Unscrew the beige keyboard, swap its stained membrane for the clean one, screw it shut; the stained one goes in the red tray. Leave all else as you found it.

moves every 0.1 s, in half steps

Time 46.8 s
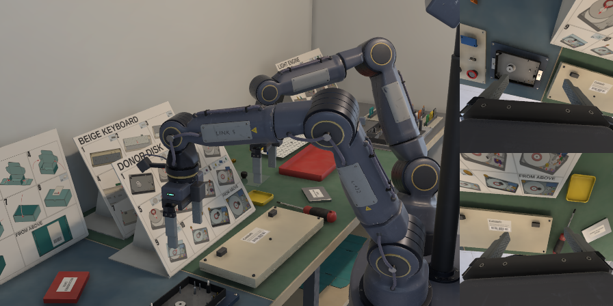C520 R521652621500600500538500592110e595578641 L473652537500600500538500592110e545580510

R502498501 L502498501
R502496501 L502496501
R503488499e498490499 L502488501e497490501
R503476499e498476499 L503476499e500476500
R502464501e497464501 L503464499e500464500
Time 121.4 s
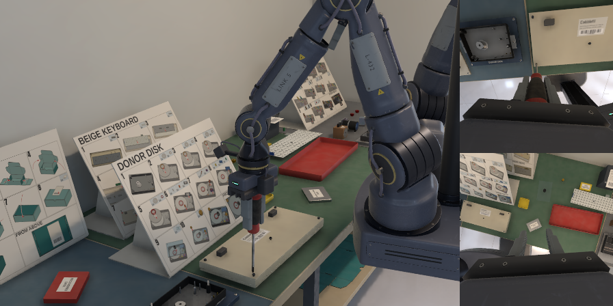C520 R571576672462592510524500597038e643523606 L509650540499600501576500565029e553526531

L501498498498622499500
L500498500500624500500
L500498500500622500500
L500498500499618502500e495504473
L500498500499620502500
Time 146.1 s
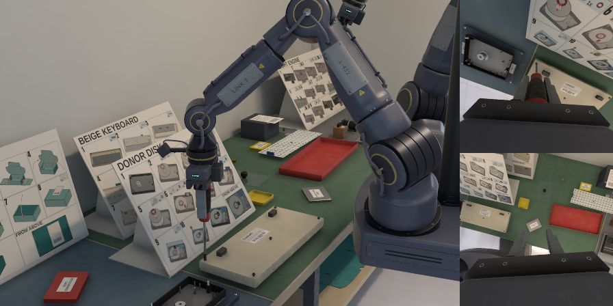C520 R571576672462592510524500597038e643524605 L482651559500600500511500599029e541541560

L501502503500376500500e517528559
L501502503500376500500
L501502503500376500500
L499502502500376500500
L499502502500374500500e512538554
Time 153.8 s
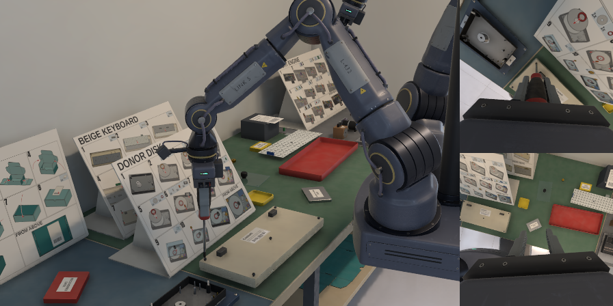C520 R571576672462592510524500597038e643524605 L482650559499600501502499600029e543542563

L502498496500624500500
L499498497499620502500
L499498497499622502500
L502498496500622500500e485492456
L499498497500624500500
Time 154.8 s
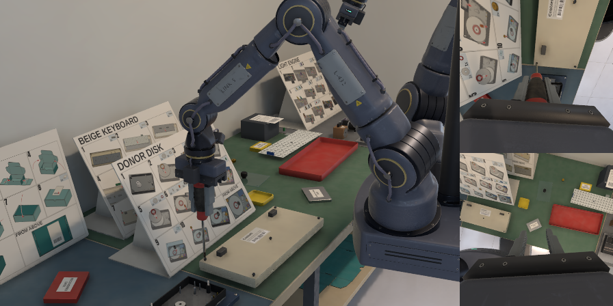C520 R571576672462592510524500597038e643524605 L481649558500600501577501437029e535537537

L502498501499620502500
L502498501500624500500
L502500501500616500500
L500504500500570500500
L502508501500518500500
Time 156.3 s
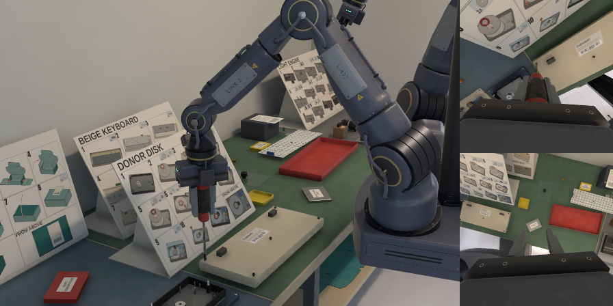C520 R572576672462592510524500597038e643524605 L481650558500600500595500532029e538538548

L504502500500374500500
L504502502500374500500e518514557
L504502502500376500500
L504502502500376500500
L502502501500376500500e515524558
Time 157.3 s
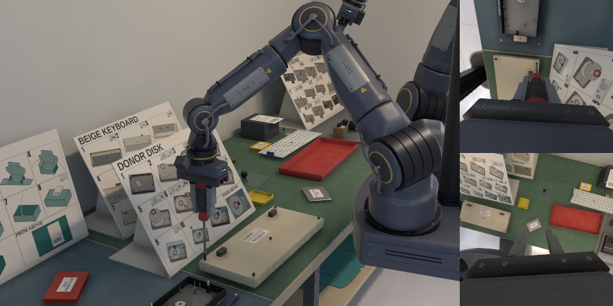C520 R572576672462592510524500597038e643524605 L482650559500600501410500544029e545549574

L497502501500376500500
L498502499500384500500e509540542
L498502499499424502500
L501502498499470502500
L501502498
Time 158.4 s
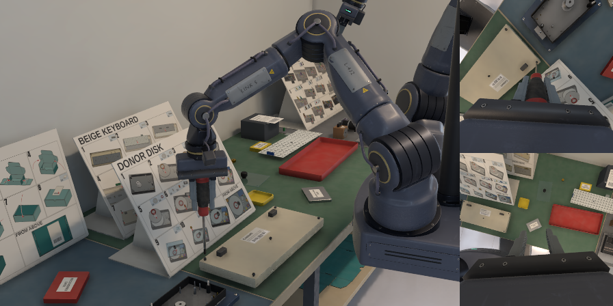C520 R571576672462592510524500597038e643524605 L482647560500600501400500492029e549553580

L522484524499610502500e520462476
L526494530500614500500e517468477
L529498538498618499500
L532498544498618499500
L537498548500614500500
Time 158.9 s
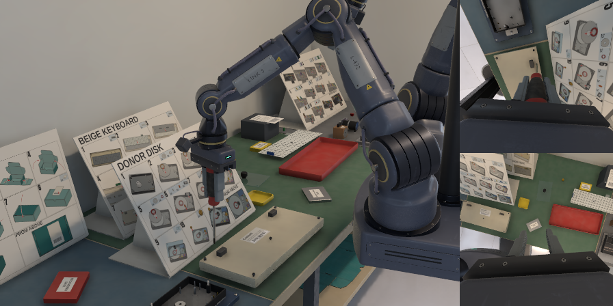C520 R571576672462592510524500597038e643524605 L487645568499600500436500577029e554543573

L540498552500614500500e517474477
L542498557500618500500e518478480
L544498561500616500500e516480481
L545498563500616500500e511484481
L546498566500616500500e508486484
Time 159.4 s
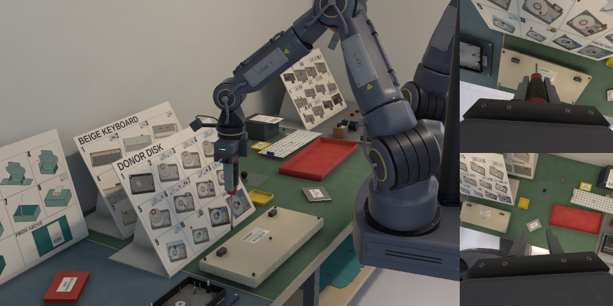C520 R572576672462592510524500597038e643524605 L499645585500600500546500589029e558537567

L544500567500616500500e503490488
L544498567500614500500e500494491
L544498567500614500500e498498495
L546498566500614500500
L545498565500614500500
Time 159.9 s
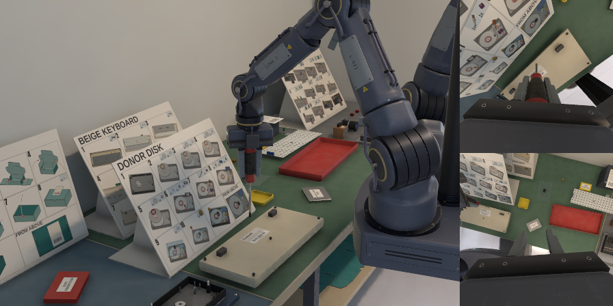C520 R571576672462592510524500597038e643524606 L511645604499600500600501502029e558536566

L543498564500616500500
L538498560500614500500e486508507
L537500557500614500500e487510509
L536498555500616500500e481512507
L534498549500616500500e478514505
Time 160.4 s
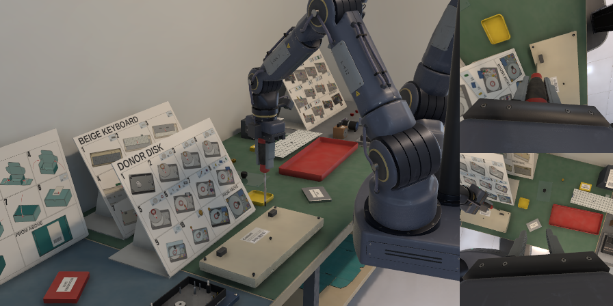C520 R572576672462592510524500597038e643524605 L521645620499600500550500413029e554539567

L529498542500616500500e476514504
L525500536500616500500e474516503
L520502527500616500500e471516500
L517504521500608500500e472516498
L510504511501568498500e480512500
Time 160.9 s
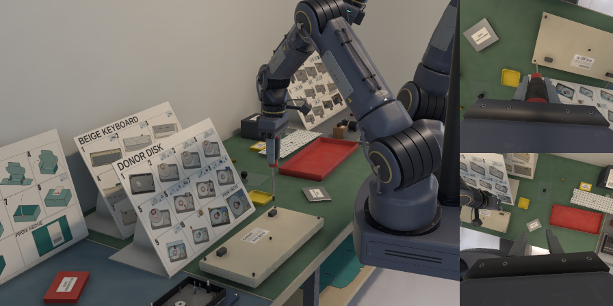C520 R572576672462592510524500597038e643524605 L527646630499600500450499413029e547543568

L504504502501526498500
L501502498500504500500
hold
hold
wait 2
L500498496
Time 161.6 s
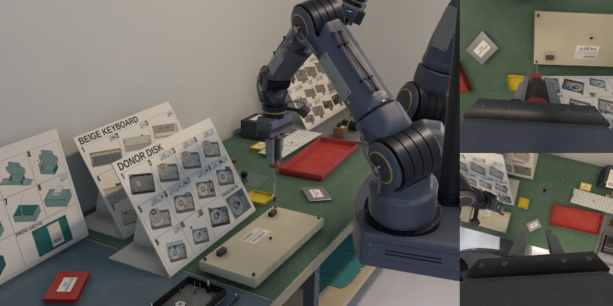C520 R572576672462592510524500597038e643524605 L528647630500600500440500420029e546544568

hold
L500498496
L500498496
hold
hold
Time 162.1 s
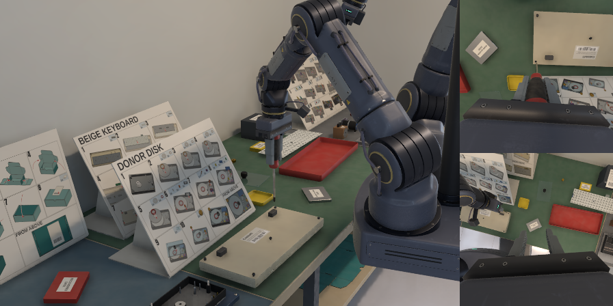C520 R572576672462592510524500597038e643524605 L527647630500600500440500420029e546543568

L504510497502500501500
L505522498
L504522497
L501512498
L501506498
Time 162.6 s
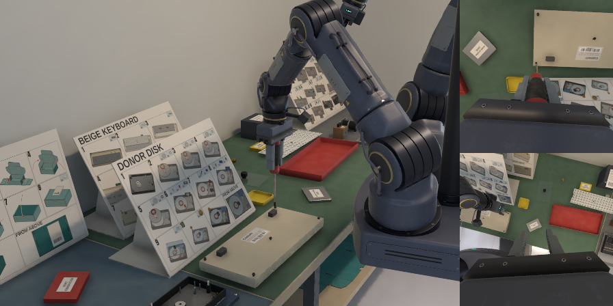C520 R572576672462592510524500597038e643524605 L528650630499600500440500420029e545545569

L501506498500492500500
L500506496500450500500
L500506496500404500500
L501506494500382500500
L503506495500376500500e548494525
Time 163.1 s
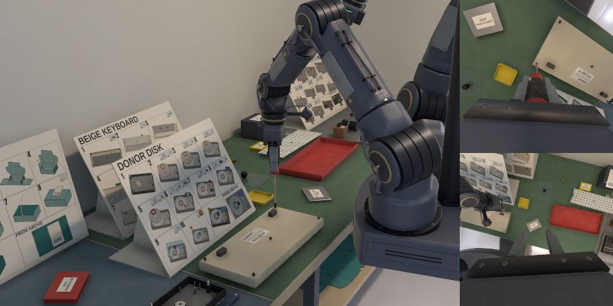C520 R572576672462592510524500597038e643524606 L528651630500600501494501400029e549544572

L503506495500378500500
L504506495500376500500
L504506495500378500500
R501498498 L504506495500376500500e551504528
L506506496500376500500
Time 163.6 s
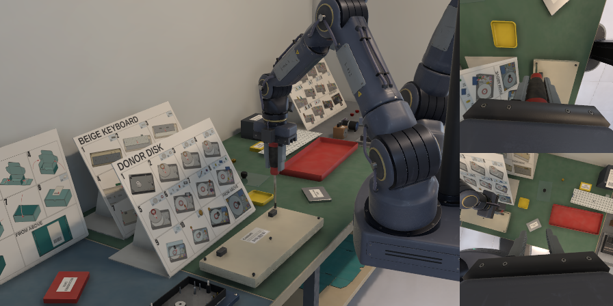C520 R572576672462592510524500597038e643524606 L528651629500600501587500451029e561543577

L505506498500378500500
L505506498500376500500
L504506500501376498500e548516529
L504506500501378498500
L504506500500378500500
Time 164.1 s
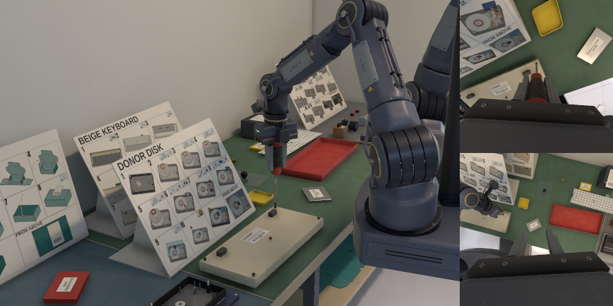C520 R572576672462592510524500597038e643524606 L529651629500600501583500556029e574546584

L504506502500376500500
L504506502503374499500e545528528
L502506501503378499500
L501506503502376501500
L501506503500378500500
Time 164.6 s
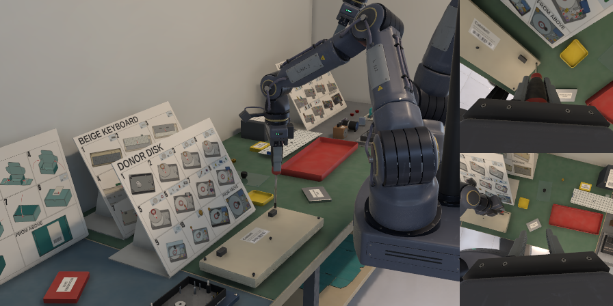C520 R572576672462592510524500597038e643524606 L529651630500600501485499599029e584552590

L499506502500378500500e535534525
L499506502502376501500
L500506500502386501500e530534521
L500506500502426501500
L500506500502470501500
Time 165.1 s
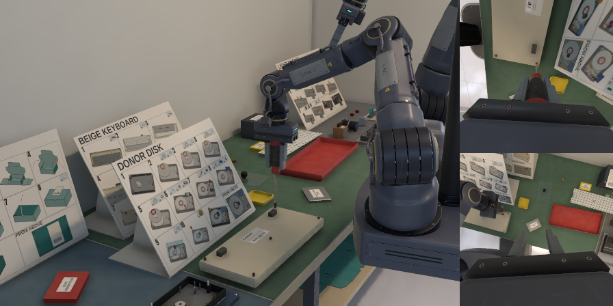C520 R572576672462592510524500597038e643524606 L529651630500600500410500543029e591560595

hold
hold
L501498498
L501492498502508501500
L501490498502550501500
L502492496502594501500e481472484
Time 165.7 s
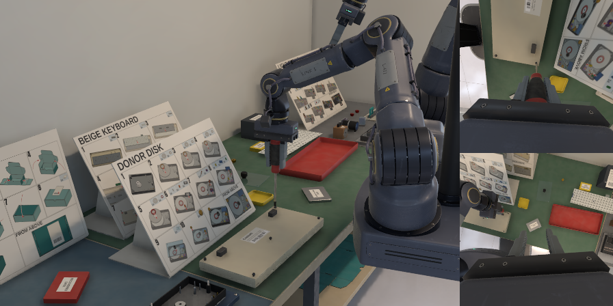C520 R572576672462592510524500597038e643524606 L529650630500600500412499547029e590558594

L504498495500616500500e477472483
L504498495499622502500
L503498495499624502500
L503498495500622500500
L501498494500622500500e464476479
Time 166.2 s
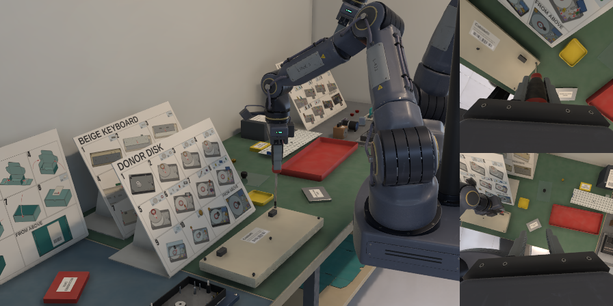C520 R572576672462592510524500597038e643524606 L529650630500600501498499600029e582550588

L500498496499624502500
L500498496499622502500
L498498495500620500500
L498498495500622500500e456482475
L500498496499622502500
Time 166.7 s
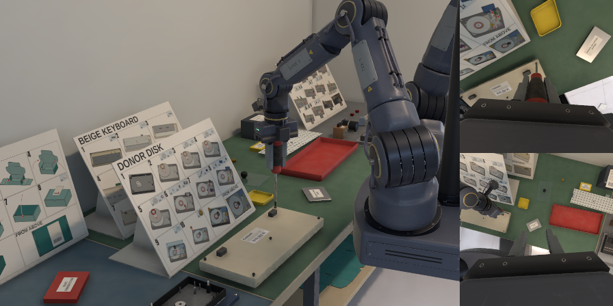C520 R572576672462592510524500597038e643524606 L529650629500600501589500545029e571545582

L499498497499620502500
L497498496500620500500e458492476
L497498496500622500500
L498498499500620500500
L500498500502620501500
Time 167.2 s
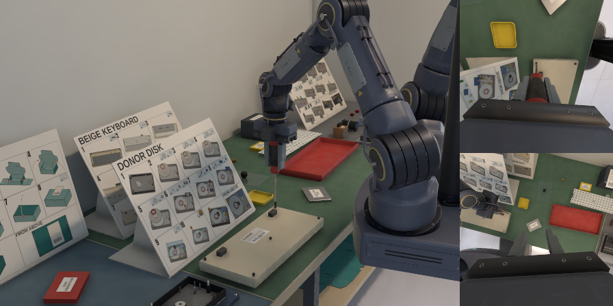C520 R572576672462592510524500597038e643524606 L528650629500600500572500431029e559543576

L500498500502622501500e459500479
L500498500499622502500
L502498501499620502500
L502498501500622500500
L500498500500614500500e464508483
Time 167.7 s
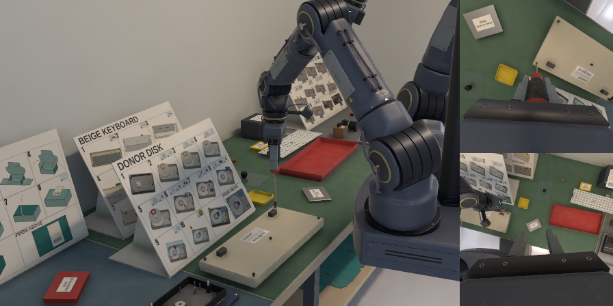C520 R572576672462592510524500597038e643524606 L528650630500600500469500405029e548544570

L501504498502572501500
L503508499502520501500
L502506496500454500500
L500504496500404500500
L501502494500380500500
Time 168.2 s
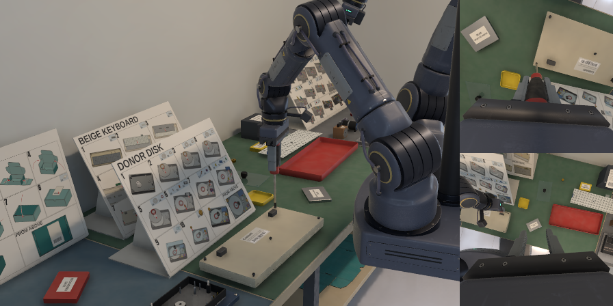C520 R572576672462592510524500597038e643524605 L528651630500600501471501404029e548544571

L503502495500376500500e548494525
L503502495500374500500
L504502495500374500500
L504502495500376500500
L504502495500376500500e549504527
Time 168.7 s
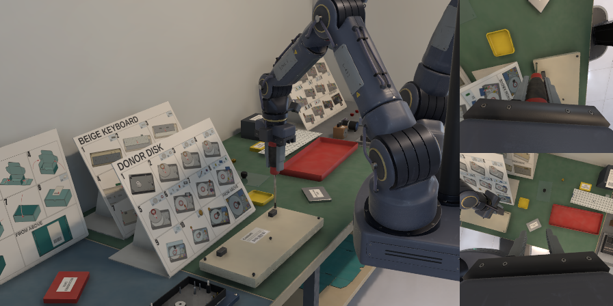C520 R572576672462592510524500597038e643524606 L528651629500600501565501424029e559543576

L505502498501376498500
L505502498501378498500
L505502498501376498500e551514528
L504502500501374498500
L506502501500374500500
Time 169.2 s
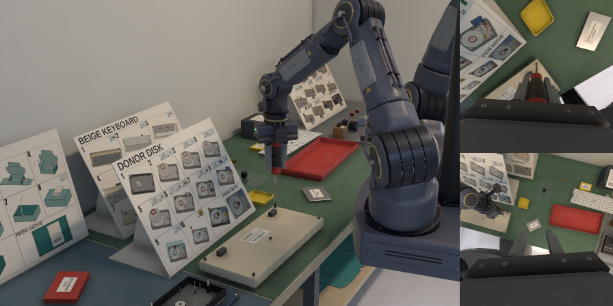C520 R572576672462592510524500597038e643524606 L529651629500600501597500525029e572545583

L506502501500376500500
L504502502501378498500
L502502501503376499500e544526529
L502502501502376501500
L503502504500376500500
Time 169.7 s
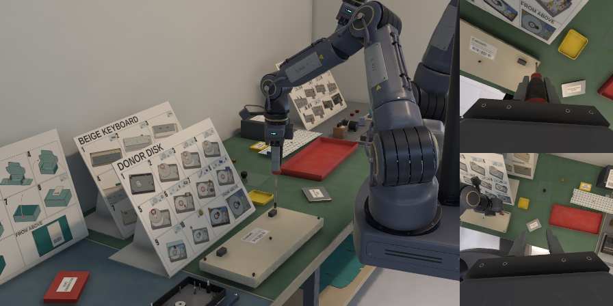C520 R572576672462592510524500597038e643523606 L529651629500600501508499600029e583551589

L501502503500376500500
L499502502502378501500e535534523
L498502499502376501500
L498502499502384501500
L500502500502426501500e518524513
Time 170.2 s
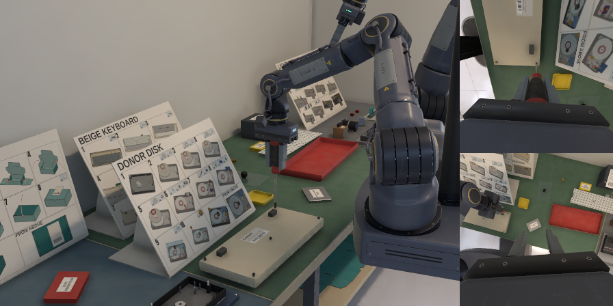C520 R572576672462592510524500597038e643523606 L529651630500600500414500552029e590559595

hold
hold
L501502498502498501500
hold
hold
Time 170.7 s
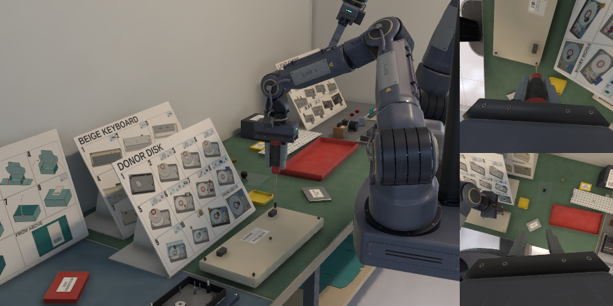C520 R572576672462592510524500597038e643524606 L529651630500600500409499541029e592560595

L498496499
L501492498502508501500
L501490498502550501500
L502494496500596500500e481472484
L503498495500616500500
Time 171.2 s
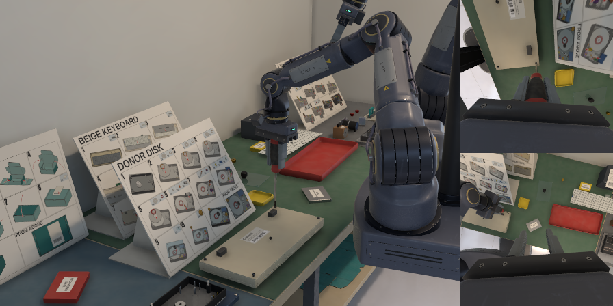C520 R572576672462592510524500597038e643524606 L529650630500600501437499578029e589557593

L504498497500618500500
L503496495499620502500e473472478
L503496495499622502500
L501498494500624500500
L500498496500624500500e460476477
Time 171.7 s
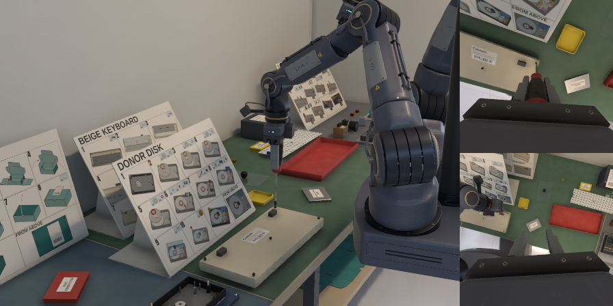C520 R572576672462592510524500597038e643524606 L529650629500600501542499591029e580549587

L500498496500620500500
L500498496499622502500
L498498495501622503500e459482474
L498498495500622500500
L499498497500620500500
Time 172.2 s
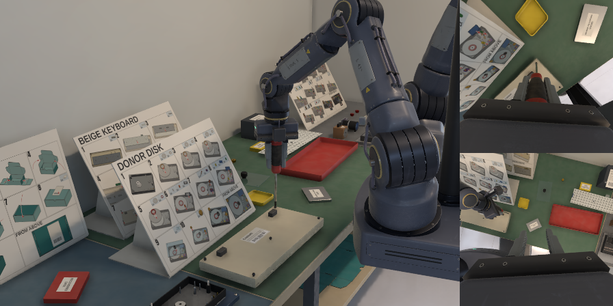C520 R572576672462592510524500597038e643524606 L529650629500600501600500502029e570544581

L498498499500622500500e457490478
L499498497499622502500
L499498497501624503500
L498498499500624500500
L498498499500622500500e458502480
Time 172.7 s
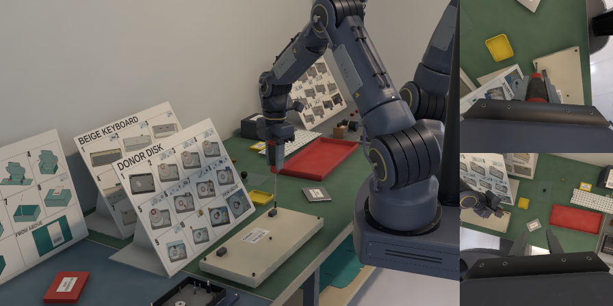C520 R572576672462592510524500597038e643524606 L528650629500600500546500411029e557542575

L500498500500622500500
L502498501501624503500
L502498501501624503500
L502500501500612500500e466508484
L501504498500572500500
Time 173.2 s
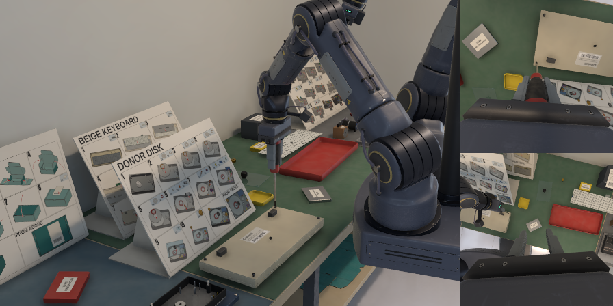C520 R572576672462592510524500597038e643524605 L528650630500600501444501417029e547544570

L501508498500518500500
L502506496500454500500
L500504496500404500500
L501502494500380500500
L503502495500376500500e546494524
